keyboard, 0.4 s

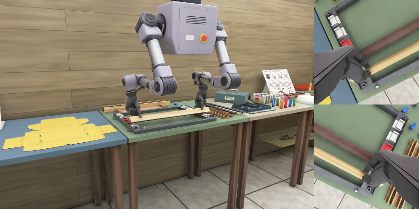R 307 385 1573, 13 75 -65, -35 64 68, 0, tips 14 38 124, 21 54 125, 5 45 63, -12 42 56, -28 39 51. L -102 385 1361, 44 75 -48, 35 -64 -68, 0, tips 14 -39 124, 21 -55 125, 5 -45 63, -12 -42 56, -28 -40 51. Base. Camera 462, 0 22 98, 100 0 0

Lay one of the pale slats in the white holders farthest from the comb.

R> f10 L> d1 f10 s1
